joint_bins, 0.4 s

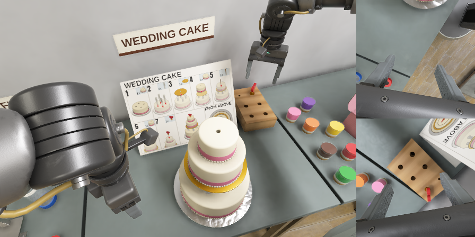R joints 128 36 -136 81 -73 38 3, 568 -394 228, -5 7 -100, 82 57 0, 83. L joints 136 28 -107 127 -69 35 98, 398 175 284, 0 0 -100, -100 4 0, 71. Torso joints 725. Base. Camera 189 139 704, 60 -29 -75, -51 -86 -8

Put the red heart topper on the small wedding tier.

90 110 107 53 143 138 103 178 128 128 128 128 128 128 128 165 128 128 128 128
